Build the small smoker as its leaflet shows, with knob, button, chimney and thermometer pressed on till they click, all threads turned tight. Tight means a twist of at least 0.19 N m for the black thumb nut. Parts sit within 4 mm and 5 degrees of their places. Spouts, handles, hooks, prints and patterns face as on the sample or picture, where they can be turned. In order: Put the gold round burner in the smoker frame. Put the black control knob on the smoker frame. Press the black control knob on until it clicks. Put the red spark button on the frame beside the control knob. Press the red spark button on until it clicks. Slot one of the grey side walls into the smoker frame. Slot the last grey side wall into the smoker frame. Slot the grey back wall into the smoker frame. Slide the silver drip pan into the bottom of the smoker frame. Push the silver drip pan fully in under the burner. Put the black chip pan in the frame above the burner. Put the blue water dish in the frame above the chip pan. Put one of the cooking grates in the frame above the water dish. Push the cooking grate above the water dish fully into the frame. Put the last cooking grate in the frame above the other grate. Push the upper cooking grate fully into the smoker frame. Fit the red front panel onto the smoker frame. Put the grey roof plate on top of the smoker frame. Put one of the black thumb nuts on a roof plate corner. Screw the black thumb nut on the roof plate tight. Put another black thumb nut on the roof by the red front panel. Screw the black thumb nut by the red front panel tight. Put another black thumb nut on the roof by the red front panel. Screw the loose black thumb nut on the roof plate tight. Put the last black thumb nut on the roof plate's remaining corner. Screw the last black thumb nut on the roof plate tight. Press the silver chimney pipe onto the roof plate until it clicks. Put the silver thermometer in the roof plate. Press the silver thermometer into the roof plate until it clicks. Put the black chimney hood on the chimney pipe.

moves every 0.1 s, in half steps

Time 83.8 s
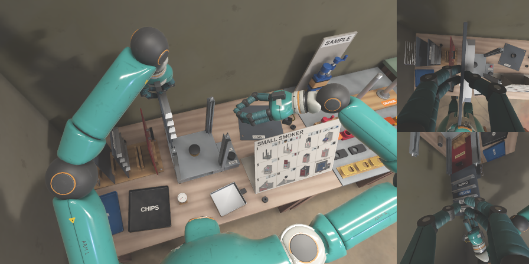C559 R532642355416550522475501403006t500488645i512511646m488511647e635640298 L472633365490594533596500528000t500508644i512492646m488492646e437614293

hold
hold
L502506498
L504516498
L504518502498500500500
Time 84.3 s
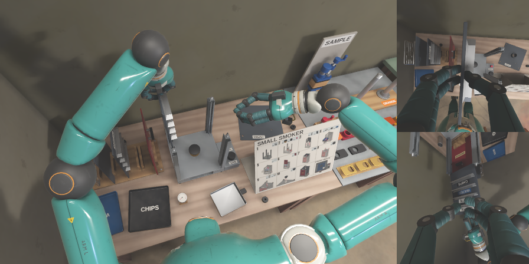C559 R532642355416550522475501403006t500488645i512511646m488511647e635640298 L472635364490594533596500528000t500508644i512492646m488492646e436615293

L502514506496500498500
L501512512494500498500
L501512514492500497500
L501514516492500497500
L499516516492500497500
